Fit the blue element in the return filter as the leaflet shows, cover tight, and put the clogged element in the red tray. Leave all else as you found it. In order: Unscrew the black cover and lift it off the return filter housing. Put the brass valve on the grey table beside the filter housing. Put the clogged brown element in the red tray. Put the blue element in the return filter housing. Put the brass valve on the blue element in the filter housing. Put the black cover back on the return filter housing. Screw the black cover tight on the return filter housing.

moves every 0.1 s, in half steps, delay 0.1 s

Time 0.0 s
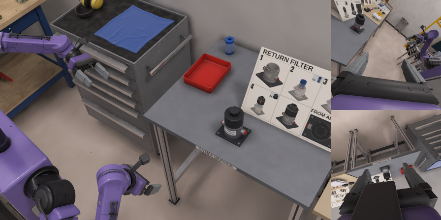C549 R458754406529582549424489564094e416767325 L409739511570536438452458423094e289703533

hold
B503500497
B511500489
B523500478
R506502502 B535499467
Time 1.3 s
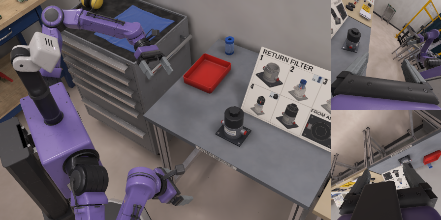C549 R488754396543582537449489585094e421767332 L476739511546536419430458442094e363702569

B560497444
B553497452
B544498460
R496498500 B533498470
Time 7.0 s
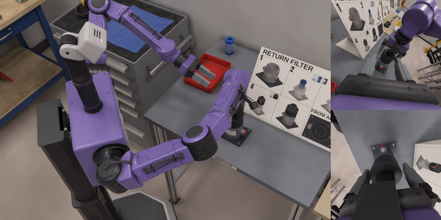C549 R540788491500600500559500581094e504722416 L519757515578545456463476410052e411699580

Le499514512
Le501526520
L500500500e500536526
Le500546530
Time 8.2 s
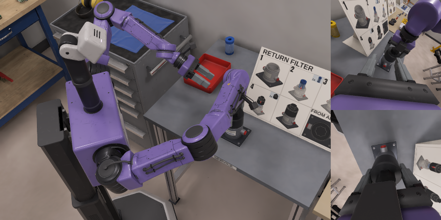C549 R540788491500600500559501581078e504722416 L518760517578551462467481407052e412717590

R502498502502500498490 L469570542545486541500e526450474
R502498502502500498490 L469560536539490539500e526450472
L472546528530494532500
L481530519518496521500
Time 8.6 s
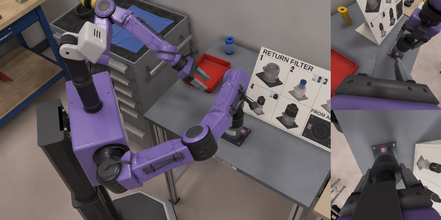C549 R540788491500600500559501581078e504722416 L514770523568571480476496403052e414712588

L489516509511498513500
hold
hold
hold
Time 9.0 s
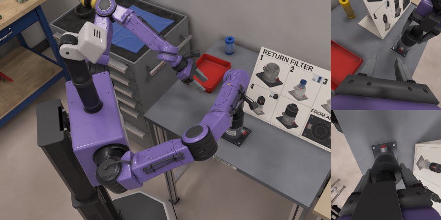C549 R540788491500600500559501581078e504722416 L512772525562577485477500403052e416708586

hold
R502498502502456498500
R502498502502412500500
R502498502502372500500
R502498502502356500500
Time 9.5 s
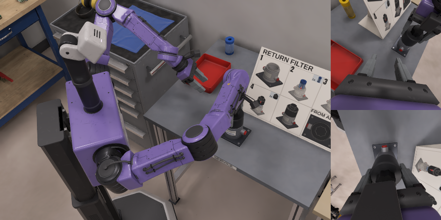C549 R540788491500600499547501588078e504722416 L512772525562577486477500403052e416708585

R502498502502350500500
R502498502502350500500
R502498502502348500500
R502498502502348500500
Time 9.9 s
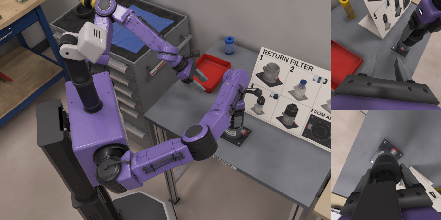C549 R540788491500600499473501596078e503721416 L512772525562577486477500403052e416708585

R502498500502348500500
R502498500502348500500
R502498500502350500500
R502498500500350500500
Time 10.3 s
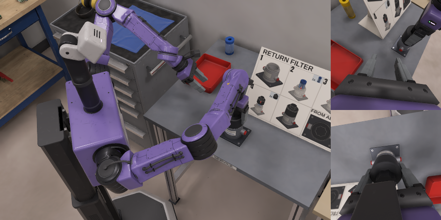C549 R540787491500600500412501548078e503721416 L512772525562577486477500403052e416708585

R502498500500350502500
R502498500500348502500
R502498500500348502500
R502498500500348500500
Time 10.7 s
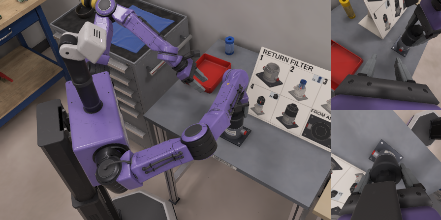C549 R540787491501600500407501463078e503720416 L512772525562577486477500403052e416708585

R502498500500350500500
R502498500500350500500
R502498500500350500500
R502498500498356500500
